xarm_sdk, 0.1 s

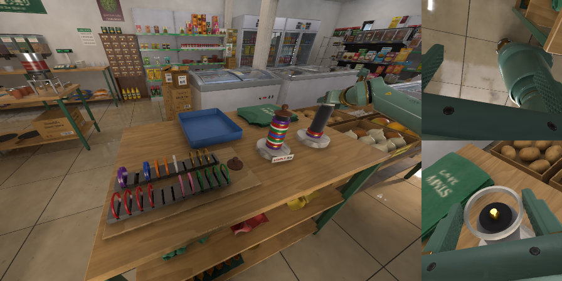R 631 -752 213, 75 -51 -42, -56 -83 0, 71. L 433 378 230, -1 0 -100, 0 -100 0, 110. Base. Head -20 34. Camera 219 -30 421, 78 -28 -56, -34 -94 0
right.set_servo_cartesian([631.2, -752.2, 212.5, 179.6, -65.0, -33.8])
right.set_gripper_position(545)
left.set_servo_cartesian([432.8, 378.3, 229.9, 179.9, 0.4, 0.0])
left.set_gripper_position(850)
base.move(0.0, 0.0, 0.0)
head.move(-19.7, 33.9)

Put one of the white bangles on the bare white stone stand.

right.set_servo_cartesian([631.2, -752.5, 188.5, 179.7, -65.0, -33.8])
right.set_gripper_position(469)
left.set_servo_cartesian([432.9, 378.2, 229.8, 179.9, 0.5, 0.0])
base.move(-0.1, 0.0, 0.0)
